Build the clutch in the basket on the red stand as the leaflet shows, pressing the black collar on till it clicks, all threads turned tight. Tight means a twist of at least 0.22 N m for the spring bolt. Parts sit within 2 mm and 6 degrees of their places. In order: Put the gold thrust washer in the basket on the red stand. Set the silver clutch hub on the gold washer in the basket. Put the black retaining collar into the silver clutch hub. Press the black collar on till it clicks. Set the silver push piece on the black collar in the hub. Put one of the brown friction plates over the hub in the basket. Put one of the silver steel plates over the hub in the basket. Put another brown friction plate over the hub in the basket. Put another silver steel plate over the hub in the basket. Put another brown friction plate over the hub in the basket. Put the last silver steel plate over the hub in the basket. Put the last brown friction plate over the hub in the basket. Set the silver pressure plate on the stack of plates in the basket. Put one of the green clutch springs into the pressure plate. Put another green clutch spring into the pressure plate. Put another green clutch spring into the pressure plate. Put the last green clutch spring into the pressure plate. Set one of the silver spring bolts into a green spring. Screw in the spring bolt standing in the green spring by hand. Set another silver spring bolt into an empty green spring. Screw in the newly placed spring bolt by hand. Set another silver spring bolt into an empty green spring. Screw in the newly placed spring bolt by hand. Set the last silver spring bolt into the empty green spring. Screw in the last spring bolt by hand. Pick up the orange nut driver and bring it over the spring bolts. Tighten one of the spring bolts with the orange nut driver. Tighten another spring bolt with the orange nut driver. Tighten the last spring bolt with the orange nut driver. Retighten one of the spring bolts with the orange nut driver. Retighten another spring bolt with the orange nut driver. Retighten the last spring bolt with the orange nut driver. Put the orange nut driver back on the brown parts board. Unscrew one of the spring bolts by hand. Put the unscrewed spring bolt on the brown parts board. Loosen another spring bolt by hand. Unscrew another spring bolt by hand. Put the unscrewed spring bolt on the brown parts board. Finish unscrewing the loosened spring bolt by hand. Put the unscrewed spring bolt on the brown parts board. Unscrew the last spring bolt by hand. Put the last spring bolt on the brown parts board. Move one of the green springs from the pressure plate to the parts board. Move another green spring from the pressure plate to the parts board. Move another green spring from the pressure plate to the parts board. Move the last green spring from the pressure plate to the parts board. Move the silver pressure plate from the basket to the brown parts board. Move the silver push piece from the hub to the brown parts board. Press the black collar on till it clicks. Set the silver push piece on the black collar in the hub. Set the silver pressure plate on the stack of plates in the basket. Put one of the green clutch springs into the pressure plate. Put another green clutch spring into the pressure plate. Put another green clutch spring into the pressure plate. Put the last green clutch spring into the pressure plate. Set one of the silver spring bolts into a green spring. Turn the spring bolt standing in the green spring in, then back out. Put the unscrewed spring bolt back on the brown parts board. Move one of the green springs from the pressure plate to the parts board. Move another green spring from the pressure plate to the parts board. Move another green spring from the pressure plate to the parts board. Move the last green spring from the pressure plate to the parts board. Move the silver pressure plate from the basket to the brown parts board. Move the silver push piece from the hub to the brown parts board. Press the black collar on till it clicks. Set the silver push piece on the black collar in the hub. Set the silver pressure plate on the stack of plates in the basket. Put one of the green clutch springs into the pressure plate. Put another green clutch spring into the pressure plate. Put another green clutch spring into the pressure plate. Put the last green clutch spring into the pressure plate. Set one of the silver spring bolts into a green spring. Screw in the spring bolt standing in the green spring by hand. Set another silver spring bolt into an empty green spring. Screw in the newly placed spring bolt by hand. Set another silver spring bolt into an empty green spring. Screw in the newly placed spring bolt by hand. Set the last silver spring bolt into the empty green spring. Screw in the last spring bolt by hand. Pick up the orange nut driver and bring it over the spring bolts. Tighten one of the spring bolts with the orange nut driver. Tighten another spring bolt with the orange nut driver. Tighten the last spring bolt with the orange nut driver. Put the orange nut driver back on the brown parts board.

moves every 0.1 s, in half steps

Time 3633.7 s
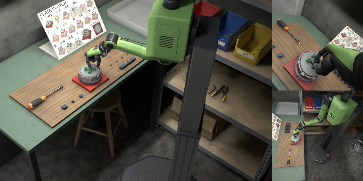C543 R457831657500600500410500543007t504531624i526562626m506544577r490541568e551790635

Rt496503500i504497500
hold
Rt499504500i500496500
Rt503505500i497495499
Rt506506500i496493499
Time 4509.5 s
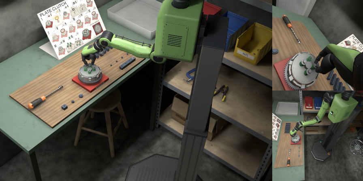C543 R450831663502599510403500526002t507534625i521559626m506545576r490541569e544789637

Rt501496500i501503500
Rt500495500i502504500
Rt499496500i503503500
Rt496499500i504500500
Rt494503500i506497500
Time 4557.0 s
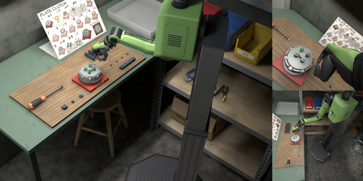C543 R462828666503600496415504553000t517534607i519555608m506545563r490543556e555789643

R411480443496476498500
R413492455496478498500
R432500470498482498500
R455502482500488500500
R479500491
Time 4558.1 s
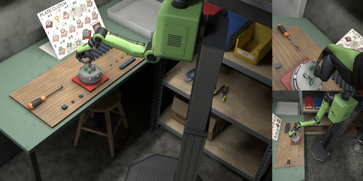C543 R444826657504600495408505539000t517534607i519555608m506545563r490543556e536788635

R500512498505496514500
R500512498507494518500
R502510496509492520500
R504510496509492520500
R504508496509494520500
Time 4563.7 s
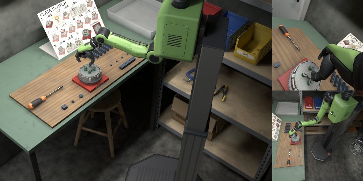C543 R445825658500600500406500535042t518510623i514590626m506544574r490541566e539788635

Rt498479500i501516498
Rt498489498
hold
hold
hold
Rt500508501i500492500
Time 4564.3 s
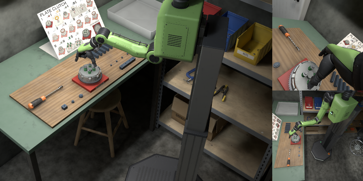C543 R445825658500600500406500535070t515488623i515603625m506544574r490541566e539788635

Rt500511502i500488501
Rt500515501i500488500
Rt499512500i499489500
Rt499510500i499488500
Rt500511500i500488500
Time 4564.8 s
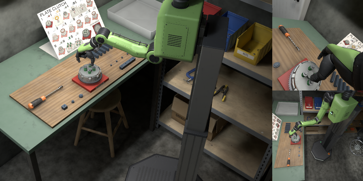C543 R445825658500600500406500535041t515507625i515582626m506544574r490541566e539788635

Rt500511500i500489500
Rt500510500i500488500
Rt500509500i500495500
Rt500509500i500494500
Rt500500499
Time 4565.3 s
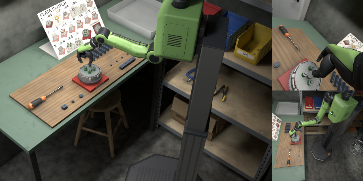C543 R445825658500600500406500535020t515522625i515570626m506544574r490541566e539788635

Rt501503499i501490499m500500498r500500499
Rt500501500i500498500m500500501r500499500
Rt500506500i500496499m500500499
Rt500502500i500503500m500500501r500500501
Rt500502500i500502500
Rt500501500
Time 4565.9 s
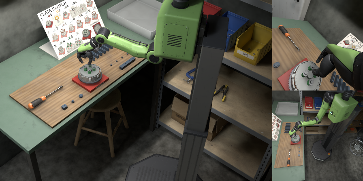C543 R445825658500600500406500535015t515525624i516567625m506544574r490540566e539788635

hold
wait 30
R498508494500498500500
R497518490500496500500
R498520492
R500518496
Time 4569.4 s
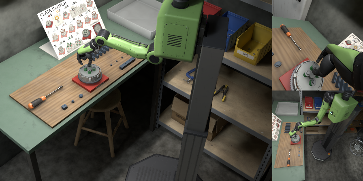C543 R444828656500600500406500533014t515526624i516567625m506544574r490540566e539789634

R500514500
R500510500
R500506500
hold
hold
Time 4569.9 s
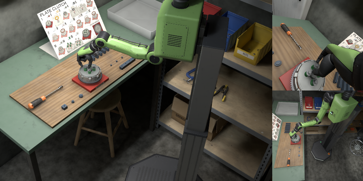C543 R444830656500600500406500533014t515526624i516567625m506544574r490540566e539789634

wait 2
Rt500505500i500496500
hold
Ri500496500
Rt500504500i500496500
Ri500496500
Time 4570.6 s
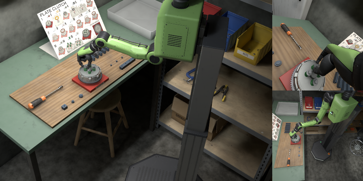C543 R444830656500600500406500533007t515531624i516562625m506544574r490540566e539789634

Rt500499500i500495500
Rt500502499i500497499
Rt500504499i500496499m500500498r500500497
Rt500507499m500500497
Ri500496499m500500497r500500497
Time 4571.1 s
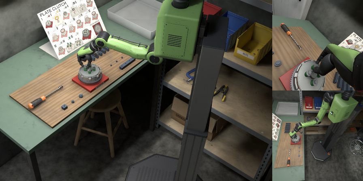C543 R444830656500600500406500533005t515532624i515561626m506544572r490540564e539789634

Ri501496499m500500497r500500497
Rt501504499m500500497r500501498
Ri501495499r500501498
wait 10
Rt500501499i500499499m500500501r500500501
Rt500496500i500504500m500500503r500500502
Rt498496500i501505500r500500503
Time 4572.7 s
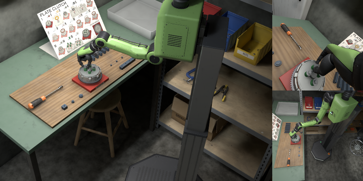C543 R444830656500600500406500533007t515531624i516562626m506544570r490541561e539789634

Rt494497500i506503500m500500503r500500503
Rt489502500i510498500m500500502
Rt488505500i512494500m500500502r500500502
Rt492507500i508493500m500501502
Rt498507500i502494500r500500502
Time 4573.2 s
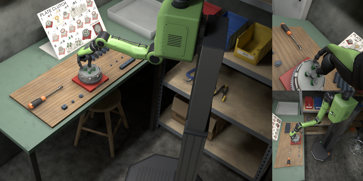C543 R444830656500600500406500533004t502533624i529560626m506544574r490541565e539789634

Rt504507500i497494499
Rt506507500i495493499m500500501
Rt505504500i496496499
Rt505503500
Rt506502499i497498498m500500501
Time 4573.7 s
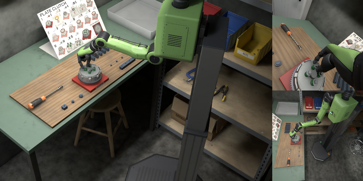C543 R444830656500600500406500533000t504537625i526556626m506545575r490541566e539789634

Rt507501499i496498499r500500501
Rt508501499i495498499
Rt509502499i495498499
Rt509503499i495497498
Rt508504499i495496499
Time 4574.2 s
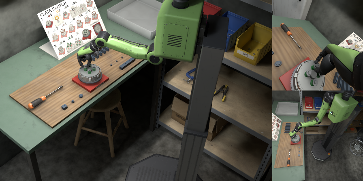C543 R444830656500600500406500533003t511534624i519559626m506545576r490541567e539789634

Rt507504499
Rt504498500i498502500
Rt502495500i499505500
Rt501494500
Rt496496500i503503500
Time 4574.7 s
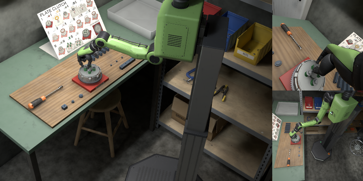C543 R444830656500600500406500533010t516529624i515564626m506545576r490541567e539789634

Rt490500500i509500500
Rt487505500i513496500
Rt488507500i511494500
Rt495507500i505493499
Rt502507500i499493499
